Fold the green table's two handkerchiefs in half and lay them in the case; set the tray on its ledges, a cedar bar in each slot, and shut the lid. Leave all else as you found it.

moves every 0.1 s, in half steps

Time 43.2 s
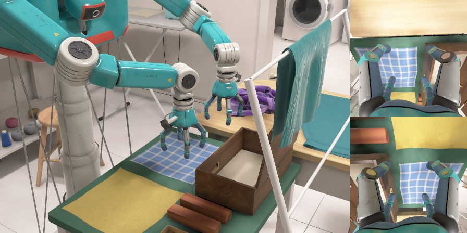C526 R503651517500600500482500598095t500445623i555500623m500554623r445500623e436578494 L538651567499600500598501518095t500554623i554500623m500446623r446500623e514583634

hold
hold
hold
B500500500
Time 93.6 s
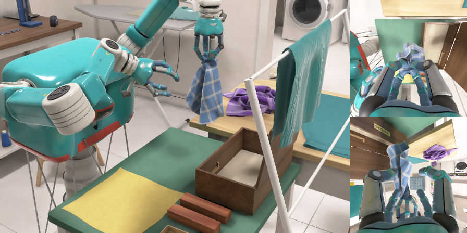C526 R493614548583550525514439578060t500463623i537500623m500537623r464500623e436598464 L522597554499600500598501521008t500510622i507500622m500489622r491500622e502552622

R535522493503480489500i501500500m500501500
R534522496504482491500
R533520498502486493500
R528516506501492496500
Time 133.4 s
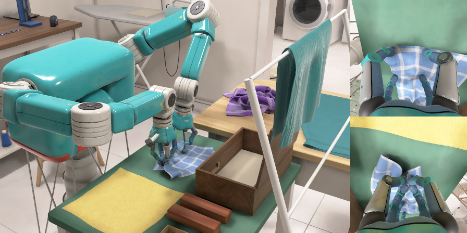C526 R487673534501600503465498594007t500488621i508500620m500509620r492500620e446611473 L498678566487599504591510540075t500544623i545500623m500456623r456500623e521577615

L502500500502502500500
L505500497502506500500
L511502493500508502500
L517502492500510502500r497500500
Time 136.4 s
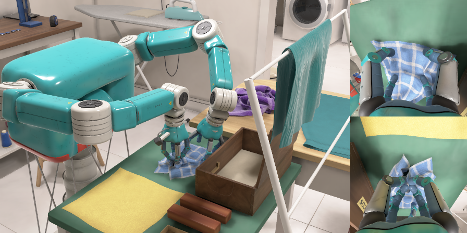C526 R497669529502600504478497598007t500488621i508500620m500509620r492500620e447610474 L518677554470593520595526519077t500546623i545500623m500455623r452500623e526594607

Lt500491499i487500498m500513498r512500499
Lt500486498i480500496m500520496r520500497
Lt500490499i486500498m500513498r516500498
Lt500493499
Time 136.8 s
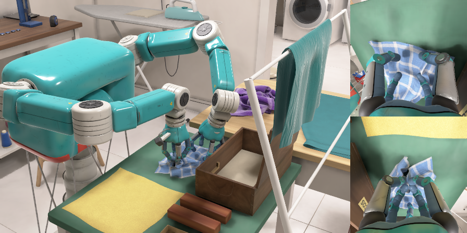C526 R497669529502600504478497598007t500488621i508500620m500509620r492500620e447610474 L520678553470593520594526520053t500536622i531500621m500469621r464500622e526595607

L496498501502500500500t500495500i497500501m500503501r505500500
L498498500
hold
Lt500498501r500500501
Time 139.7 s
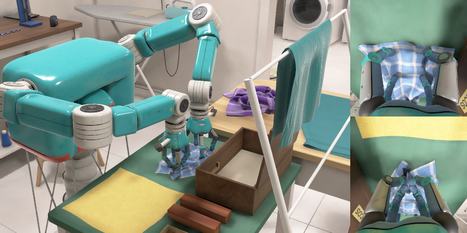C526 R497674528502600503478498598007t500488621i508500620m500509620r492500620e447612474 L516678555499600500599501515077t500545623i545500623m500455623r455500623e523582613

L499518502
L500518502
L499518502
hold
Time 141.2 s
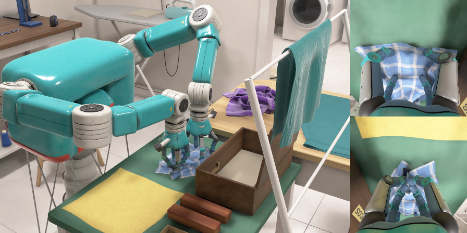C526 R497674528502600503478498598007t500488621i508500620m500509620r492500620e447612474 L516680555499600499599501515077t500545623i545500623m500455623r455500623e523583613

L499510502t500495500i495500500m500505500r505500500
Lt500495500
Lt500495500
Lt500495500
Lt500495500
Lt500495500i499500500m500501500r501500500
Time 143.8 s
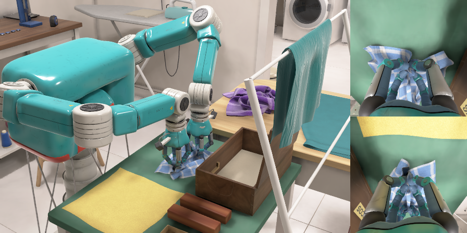C526 R498673528502600503478498598007t500488622i507500620m500509620r492500620e447612474 L516680555499600499599501515005t500509620i508500616m500490617r490500617e523583613

R503468495 L506466501499498496500
R505460497498500499500i475500480 L507448502497498497500t500482489
R507454496497500497500t500520486 L509440502497498497500i482500489m500519488r520500487
R507452496 L511438502t500482488r520500486
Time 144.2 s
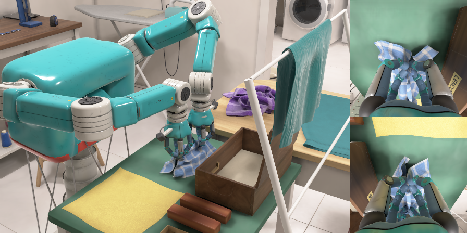C526 R499665528504600501478499598007t500488622i507500620m500509620r492500620e447608474 L517671555501600497599500516005t500509620i508500617m500491617r490500618e522578616

R511452493495500497500 L512438499499496496500t500481487
R519452493495500497500 L518440500497496495500i481500487m500520486r521500485
R525452492495500497500 L526442498497496495500
R531458490495502495500 L532452496497496495500
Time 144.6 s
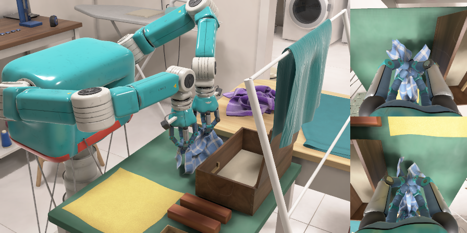C526 R504655526507600498478503598007t500488622i507500620m500509620r492500620e448603476 L522657553504600495598497519005t500509621i508500617m500491617r490500618e520573621

R534464488495502495500 L534460494497496495500
R528472489495500497500 L530470497497496495500
R518480491497500497500 L520480499
R509490496 L511490502500498498500
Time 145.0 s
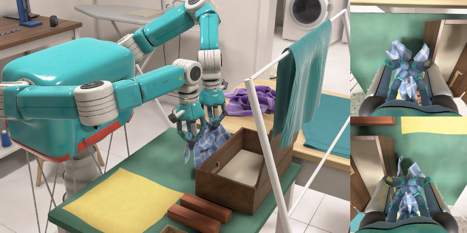C526 R510650524510599496479506598007t500488622i507500620m500509620r492500620e449600480 L528652552507600493598495521005t500509621i508500617m500491617r490500618e520572623

hold
hold
hold
hold
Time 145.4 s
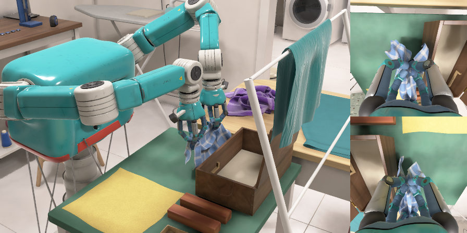C526 R510650524510599496479506598007t500488622i507500620m500509620r492500620e449600480 L528652552507599493598494521005t500509621i508500617m500491617r490500618e520572623

hold
hold
R497498497
hold
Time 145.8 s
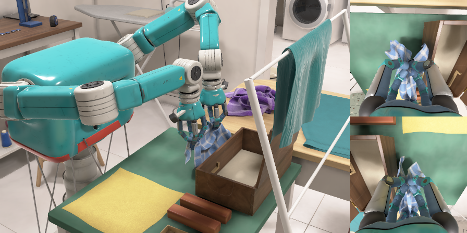C526 R510650524510599496479506598007t500488622i507500620m500509620r492500620e449600480 L528652552507599493598494521005t500509621i508500617m500491617r490500618e520572623

hold
hold
hold
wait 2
R504498493 L508498498
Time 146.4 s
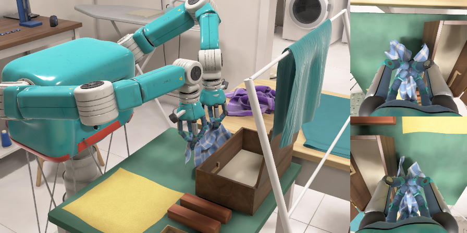C526 R510650524510599496479506598007t500488622i507500620m500509620r492500620e449600480 L528652552507599493598494521005t500509621i508500617m500491617r490500618e520572623

R513500486498500500500 L517498492502500500500
R524502480e504498509 L527498483502500501500
R535504473 L537496475503500503500
R544504469 L548498470503500503500
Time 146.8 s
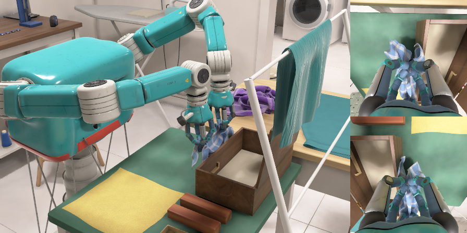C526 R516650521510599496479506598007t500488622i507500620m500509620r492500620e450600482 L533652548506600494598495521005t500509621i508500617m500491617r490500618e521574619

R549510463 L556504466503500503500
R553512462 L555508464503500503500
R551516463498500499500 L554510466503500505500
R547522466 L548518470503500505500
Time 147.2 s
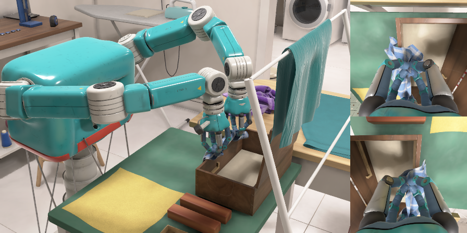C526 R528654512510599495479507598007t500488622i507500620m500509620r492500620e454604489 L546655540502600497598499521005t500509621i508500617m500491617r490500618e522583609

R542528469497500497500 L545526473503500503500
R535534475497500497500 L537532476502500501500
R530538478497500495500 L532538480
R524542482495500495500 L525542486
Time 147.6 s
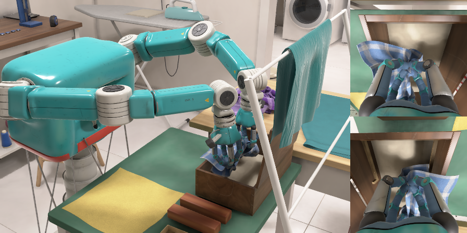C526 R536662507512599494479509597007t500488622i507500620m500509620r492500620e457609497 L554663535500600499598500521005t500509621i508500617m500491617r490500618e522594599

R519546485494500493500 L520546489500500498500
R518544487494500491500 L518544489497500495500
R516540488493500489500 L518538489494500491500
R517530486491500488500 L520528489493500489500
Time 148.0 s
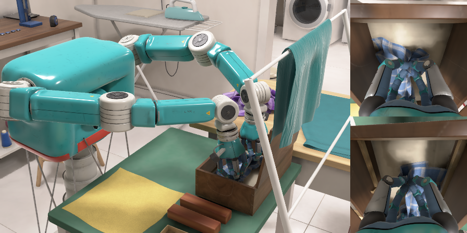C526 R540672504519598490480514597007t500488622i507500620m500509620r492500620e458615500 L559672532504600496598497521005t500509621i508500617m500491617r490500618e522601596

R521522485490500486500 L522520488493500487500
R523514484490500484500 L523514486490500484500
R523508484490500484500 L523506486489500482500
R521502485490500486500 L522500488490500484500
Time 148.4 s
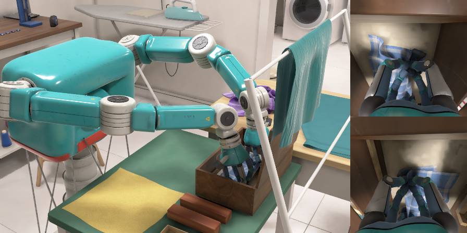C526 R546675501530594483481523595007t500488622i507500620m500509620r492500620e458618500 L564676528515598489597487521005t500509621i508500617m500491617r490500618e522603595

R517500486491500488500 L518498489491500488500
R510498489494502491500 L513496493494500491500
R506498492497502495500 L507496496496500493500
L504496499
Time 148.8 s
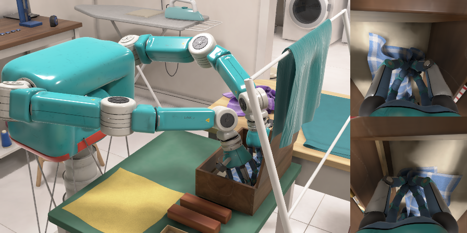C526 R548675499535592479483528595007t500488622i507500620m500509620r492500620e458619500 L567676527521597485596483522005t500509621i508500617m500491617r490500618e522603595

hold
hold
hold
R500488498498500499500 L499488502497500497500
R500480498497500497500 L500478502496500493500
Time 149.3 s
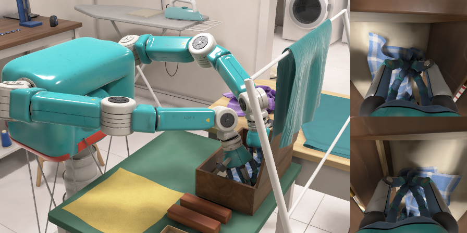C526 R549674499535591479483528594007t500488622i507500620m500509620r493500619e458618500 L567675526522596484596482522005t500509621i508500617m500491617r490500618e522602596

R501464498497500495500 L502464501493498489500
R503452497496500493500e496470483 L502452500490498486500
R505440497494500491500e496460484 L504438499487500482500e495442522
R505434497491500490500 L506432499487500481500
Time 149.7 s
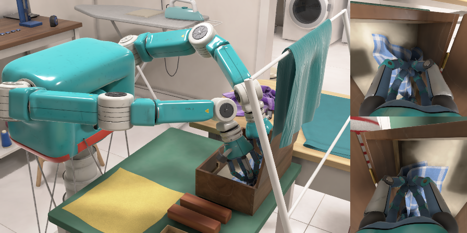C526 R550667499539589477485531594007t500488622i507500620m500509620r493500619e458612497 L568668526530593479594475524005t500509621i508500617m500491617r490500618e522593600

R507428496493500487500 L507428496487500481500
R507430494493500487500 L507432496489500482500
R507436496493500489500 L507438496490500486500
R505448497494500491500 L506446499491500488500
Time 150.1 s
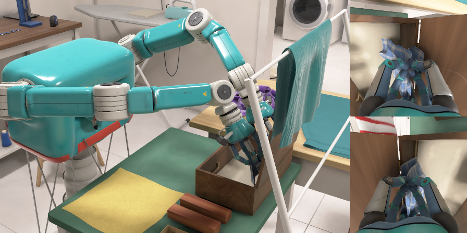C526 R552651497547583471488538592007t500488622i507500620m500509620r493500619e456605494 L570652524543585470589464527005t500509621i508500617m500491617r490500618e520583603

R505460497494500493500 L504460499494500491500
R501474498497500495500 L502474500497500495500
R500486498 L500486500
hold
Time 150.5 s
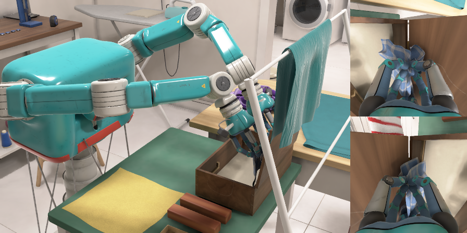C526 R553646497551581469490541591007t500488622i507500620m500509620r493500619e456602494 L571646524547582467588461528005t500509621i508500617m500491617r490500618e519580605

R498496500
hold
hold
hold
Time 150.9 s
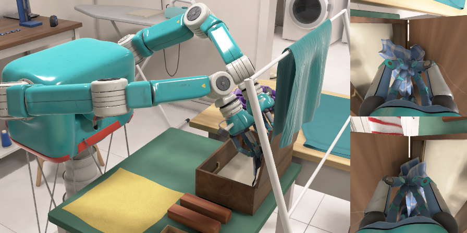C526 R553645497551581469490541591007t500488622i507500620m500509620r493500619e456602494 L571646524547582467588461528005t500509621i508500617m500491617r490500618e519580605

hold
hold
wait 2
R502504500 L502502500499500494500
R503512497498500499500 L506510499496500491500
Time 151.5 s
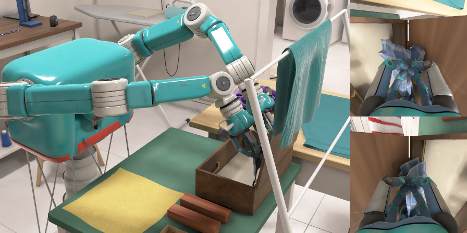C526 R553646497550581469490541591007t500488622i507500620m500509620r493500619e456603494 L571646524548581467587460528005t500509621i508500617m500491617r490500618e518580605

R507522494497500497500 L509522496492500485500
R509530494497500495500 L509532494489500482500
R505540497 L503540495490502486500e507518496
R498542500500500500500 L498542500e517530504
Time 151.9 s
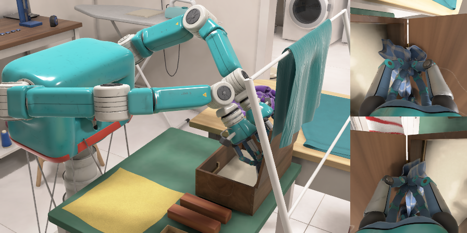C526 R555653495553579468491543590007t500488622i507500620m500509620r493500619e457607495 L573653522556573462582452531005t500509621i508500617m500491617r490500618e518581603

R489544507503500503500 L492544508500500502500e518532508
R482544511506500507500 L482542511506498509500e514528505
R477540514507500511500 L477540514510500516500
R473538517508500515500 L473538517513500519500
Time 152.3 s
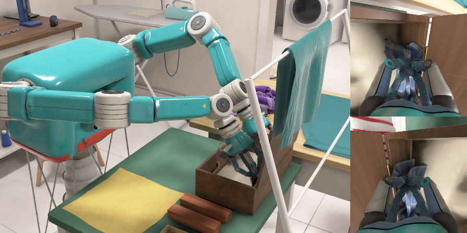C526 R552662497549582470489540591007t500488622i507500620m500509620r493500619e456611493 L570662524553577464584455530005t500509621i508500617m500491617r490500618e522587604

R472534519510500516500 L472536519516500523500
R469534518511500518500 L472532519516500525500
R471528517513500518500e500504502 L472528519514500523500
R472522519513500519500e501506506 L474522519514500523500
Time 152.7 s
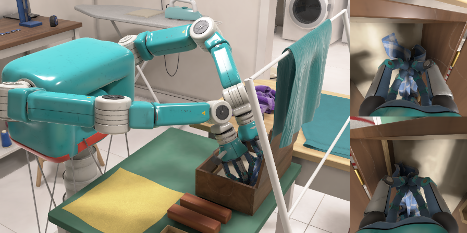C526 R546671501537590478484530594007t500488622i507500620m500509620r493500619e456613493 L564671529537589474592469525005t500509621i508500617m500491617r490500618e523592604

R473514517513500519500 L475514516516500523500
R477512514513500519500 L477512514513500521500
R482506511510500516500m500474480 L482508511510500514500
R487504507507500511500 L488502509506500509500
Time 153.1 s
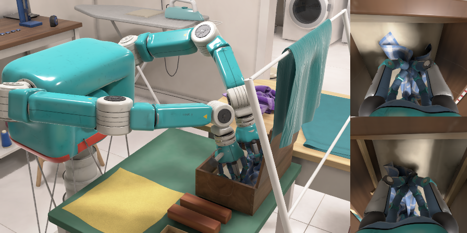C526 R541674505525596486480519596006t500488622i507500620m500509620r493500619e457616495 L559675532523596483595481523005t500509621i508500617m500491617r490500618e524595604

R493500504 L493500506503500505500
R496498501500500502500
hold
hold
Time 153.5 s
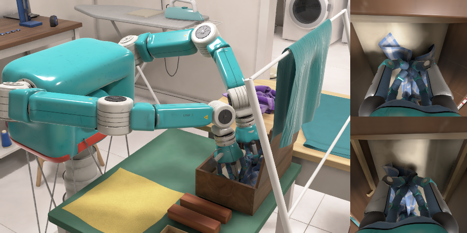C526 R540675505522597488480517597006t500488622i507500620m500509620r493500619e457616495 L558675532521597484596483522005t500509621i508500617m500491617r490500618e524596604

hold
R500500500498500499500 L500500500500500498500
R500504500497500497500 L502504500499500496500
R500506500497500495500 L502506500497500495500
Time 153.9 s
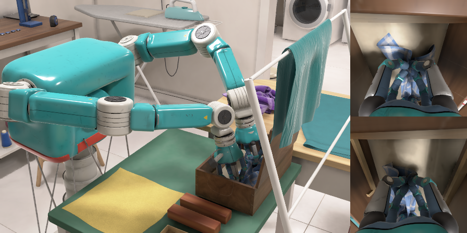C526 R540675505524596486480519596007t500488622i507500620m500509620r493500619e457616495 L558676532523596484596481522005t500509621i508500617m500491617r490500618e524596603

R501506498 L502506500
R500502500498500499500 L500504500
L500504500500498498500
hold
